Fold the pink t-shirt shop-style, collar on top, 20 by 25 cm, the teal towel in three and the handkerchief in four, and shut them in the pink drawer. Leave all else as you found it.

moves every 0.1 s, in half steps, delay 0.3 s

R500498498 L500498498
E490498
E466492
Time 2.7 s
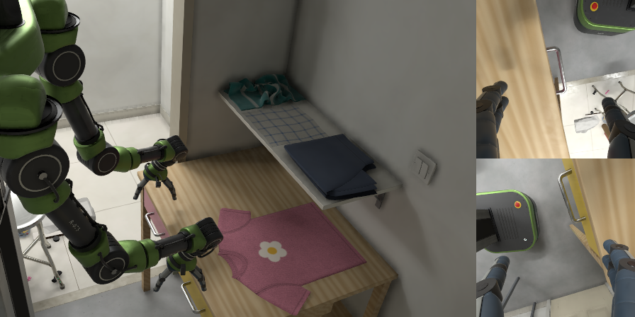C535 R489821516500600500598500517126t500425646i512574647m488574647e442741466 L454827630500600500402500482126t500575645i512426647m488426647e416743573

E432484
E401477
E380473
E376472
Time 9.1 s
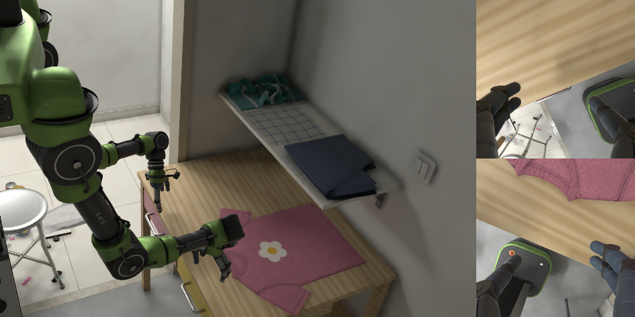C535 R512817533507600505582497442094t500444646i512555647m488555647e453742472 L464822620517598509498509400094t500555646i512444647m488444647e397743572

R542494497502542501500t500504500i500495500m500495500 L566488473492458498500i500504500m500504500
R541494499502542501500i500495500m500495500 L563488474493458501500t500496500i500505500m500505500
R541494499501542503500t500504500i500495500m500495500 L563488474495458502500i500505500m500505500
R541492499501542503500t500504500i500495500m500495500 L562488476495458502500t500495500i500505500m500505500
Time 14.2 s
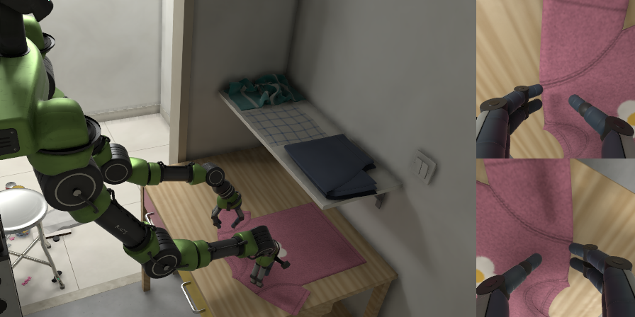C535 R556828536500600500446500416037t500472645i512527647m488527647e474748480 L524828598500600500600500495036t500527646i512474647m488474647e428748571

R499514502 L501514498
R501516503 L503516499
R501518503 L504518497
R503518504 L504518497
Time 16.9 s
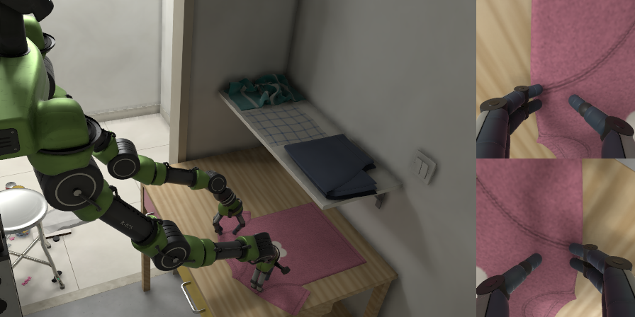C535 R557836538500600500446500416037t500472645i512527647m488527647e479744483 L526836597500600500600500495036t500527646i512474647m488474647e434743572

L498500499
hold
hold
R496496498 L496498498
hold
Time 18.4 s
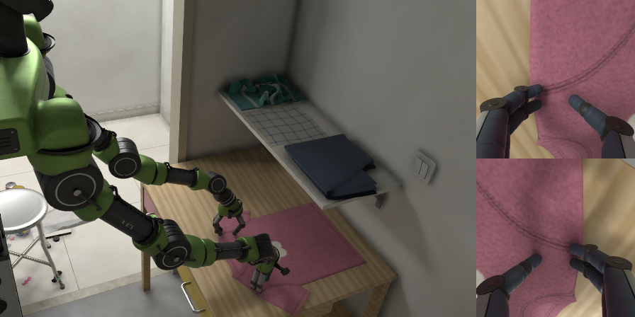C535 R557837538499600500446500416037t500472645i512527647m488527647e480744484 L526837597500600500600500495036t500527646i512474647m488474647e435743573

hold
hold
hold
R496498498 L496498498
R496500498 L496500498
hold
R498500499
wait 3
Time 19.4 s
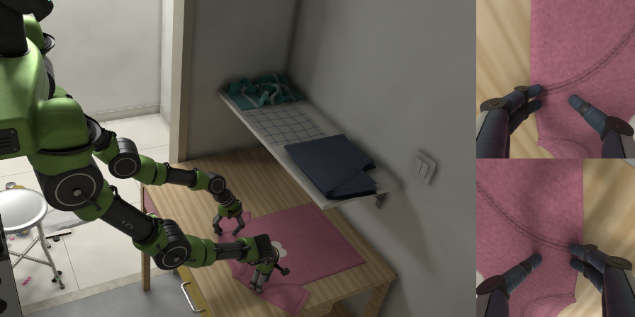C535 R557837538500600500446500416037t500472645i512527647m488527647e480744484 L526837597500600500600500495036t500527646i512474647m488474647e435743572

Ri500499500 L498500499
R496500498
L498500499
R498500499
hold
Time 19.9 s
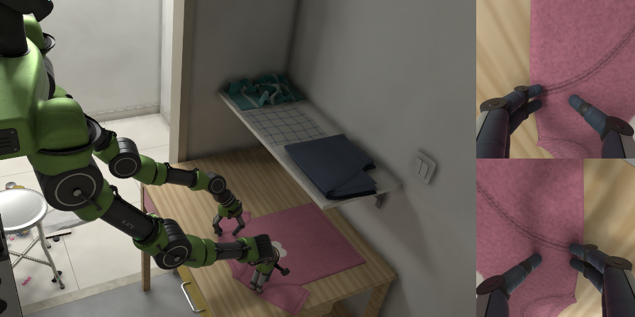C535 R557837538500600500446500416037t500472645i512526647m488527647e480743484 L526837597500600500600500495036t500527646i512474647m488474647e435743573

hold
Rm500499500 Lt500501500
hold
Rt500501501 L496500498i500500499
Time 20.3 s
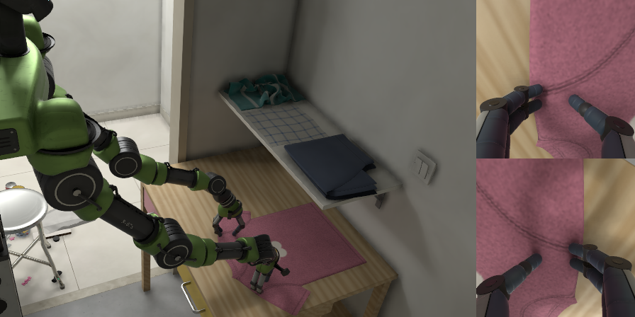C535 R557837538500600500446500416036t500473646i512526647m488526647e480743484 L526837597500600500600500495036t500527645i512474646m488474647e435742573

R496502498 L496502498m500499499
Li500499499
Li500499500
hold
Li500500501m500500501
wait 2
Rt500503499i500498499m500498499 Lt500499500i500501500m500501500
Rt500507498i500495499m500496499 Lt500493499i500505499m500505499
Rt500507498m500495499 Lt500488497i500509498m500509498
R496502498 Lt500488497i500509498m500509498
Rt500507498i500494499m500494499 Lt500489497i500509498m500509498
Rt500508498i500494499m500494499 Lt500495499i500505499m500505499
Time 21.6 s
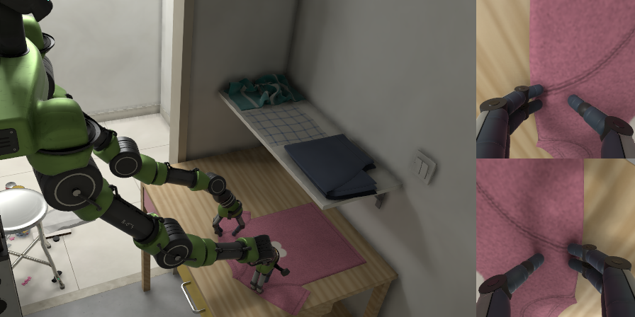C535 R557838538500600501446500416030t500477645i512524646m488524646e480743484 L526838597500600500600500495031t500524645i512476646m488476646e436742573

Rt500508498i500494499m500494499 Li500503500m500503500
Rt500508498i500493499m500493499 Lt500501501i500500501m500500501
hold
Ri500496499m500496499 Li500500501m500500501
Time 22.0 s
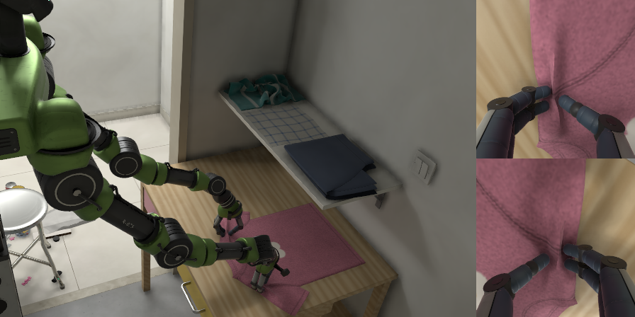C535 R557838538499600500446500416017t500484643i512518645m488518645e481743484 L526838597500600500600500495010t500513642i512485644m488485644e436742573

Rt500503500i500497500m500497500 Lt500499500i500501500m500501500
Lt500495499i500504499m500504499
Rt500503500i500497500m500497500 Lt500493498i500506498m500506498
Rt500506498i500495499m500495499 Lt500488495i500510496m500511496
Rt500508497i500494498m500494498 Lt500487494i500511496m500511496
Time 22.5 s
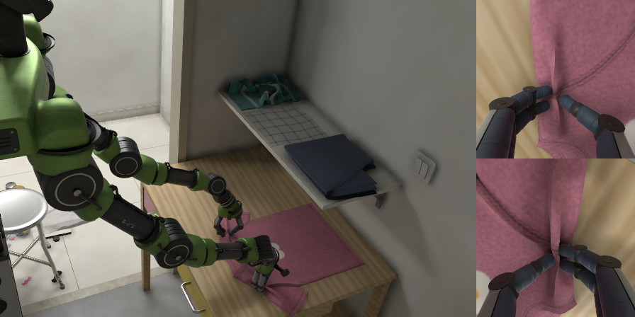C535 R557838538499600500446500416005t500490642i512512644m488512644e481743484 L526838597500600500600500495011t500514643i512486645m488485645e436742573

Rt500509496i500493497m500493497 Li500509497m500509497
Rt500510495i500492497m500491497 Lt500489495i500510497m500509497
Rt500513494i500490496m500489496 Lt500488494i500511496m500509496
Rt500514493i500489496m500488495 Lm500510496
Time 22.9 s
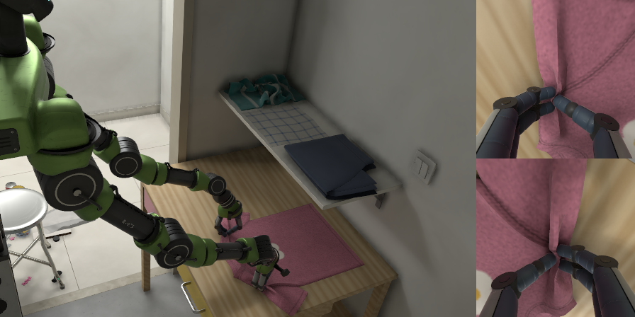C535 R557838538499600500446500416000t500492642i512509644m488510644e480743484 L526838597500600500600500495000t500506640i512492643m488493643e436742573

Rt500515492i500488495 Lt500487494i500512495
Rt500515492m500487494
Ri500488495
Lt500486493m500511495
Li500513495
hold
Ri500488495 Lm500512495
Lt500485492
Li500513494
Li500514494
Rt500516492
hold
R496490498 L496490498
R495482497i500487495 L495482497
R493472496 L495472497
R493466496m500486494 L490468497
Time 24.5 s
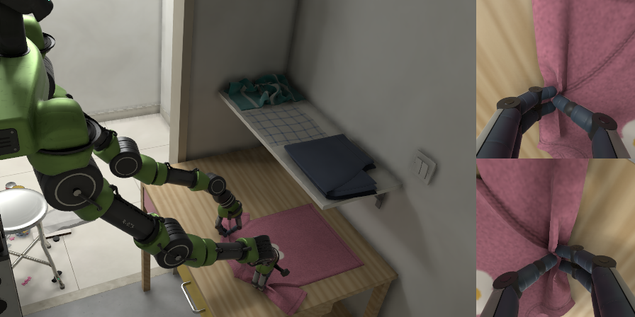C535 R557838538499600500446500416000t500494642i512508644m488509644e480743484 L526838597500600500600500495000t500505642i512493645m488494644e436742573

R491464495i500487494 L492464498
R492462498 L490464497
R493464496 L493462496
R495464497t500516491 L493466496
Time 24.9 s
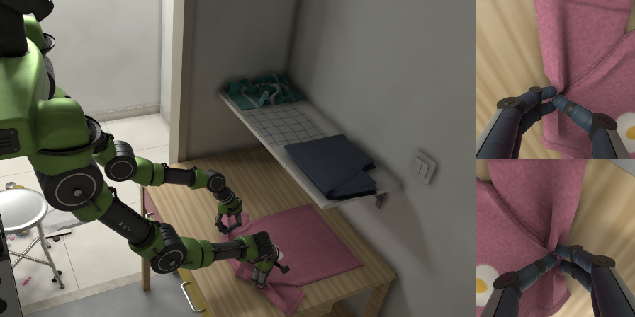C535 R556833537500600500446500416000t500494642i512508645m488508644e477746482 L525833597500600500600500495000t500505642i512493645m488494644e432745571

R493468496 L493468496
R493472496 L493472496
R495480497 L495480497
hold
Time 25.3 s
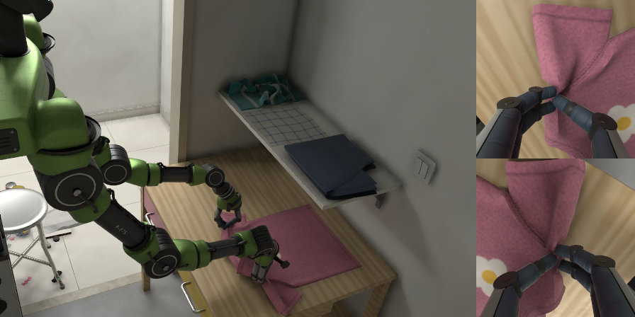C535 R555827537500600500446500416000t500494642i512508645m488508644e473749480 L524827597500600500600500495000t500505642i512493645m488494644e428748570

hold
hold
hold
hold
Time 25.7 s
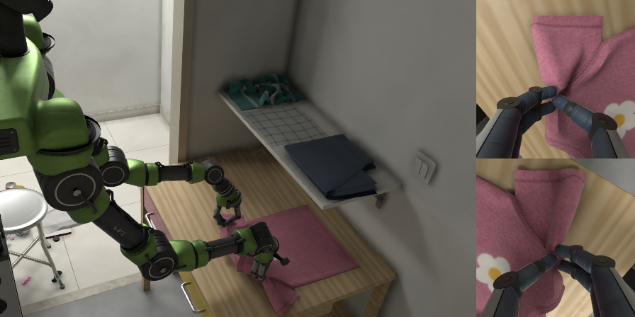C535 R555824537500600500446500416000t500494642i512508645m488508644e472750479 L524824596500600500600500495000t500505642i512493645m488494644e426749569

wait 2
R498494499 L498494499
R498482499e505482503 L498482499e505482503
R498468499e505466503 L498468499e505464503
R498452499e505452503 L498454499e505450503
R498442499e504448502 L496442498e504448502
R498436499e502448501 L496436500e504448502
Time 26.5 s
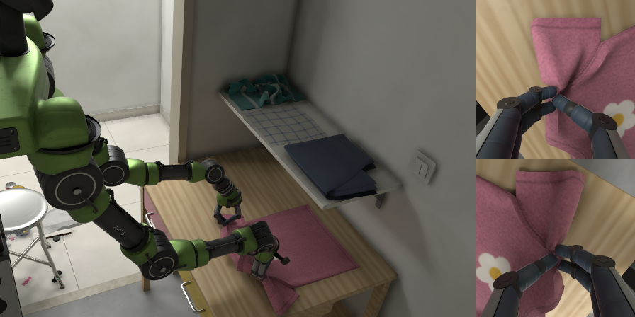C535 R555823537499600500446500416000t500494642i512508645m488508644e472749479 L524822596500600500600500495000t500505642i512493645m488494644e426749569

R498442499e504448502 L496442500e504448502
R498448499e504448502 L497448501e505446503
R498450499e505448503 L498450499e507446504
R498450499e505448503 L500450500e507446504
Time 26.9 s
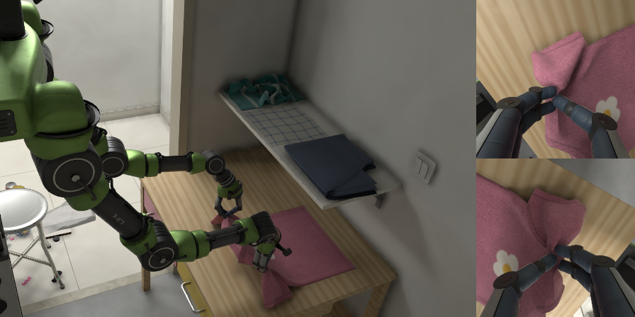C535 R555812537500600500446500416000t500494642i512508645m488508644e472741479 L524812596500600500600500495000t500505642i512493645m488494644e426740569

R498450499e504448502 L498450499e505446503
R496448498e504448502 L498448499e505446503
R496448498e505446503 L496448498e505446503
R498446499e505446503 L498446499e505446503
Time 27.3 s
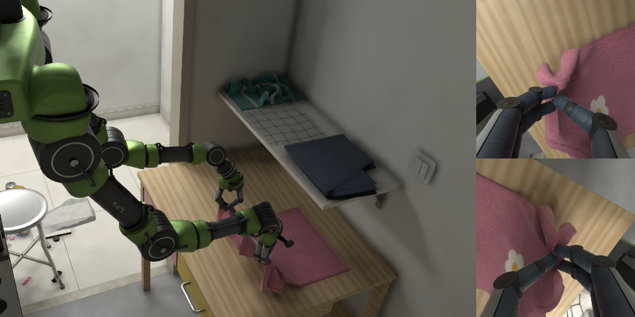C535 R555803537499600500446500416000t500494642i512508645m488508644e472732479 L524803596500600500600500495000t500505642i512493645m488494644e426731569

R498448499e505446503 L498448499e505446503
R498454499e507446504 L498454499e507446504
R498464499e507448504 L498464499e509448505
Re507464504 Le509464505
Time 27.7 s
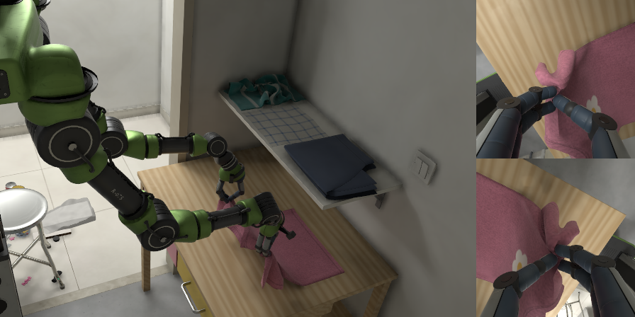C535 R555794537500600500446500416000t500494642i512508645m488508644e471723479 L524794596500600500600500495000t500505642i512493645m488494644e426722569

hold
hold
hold
hold
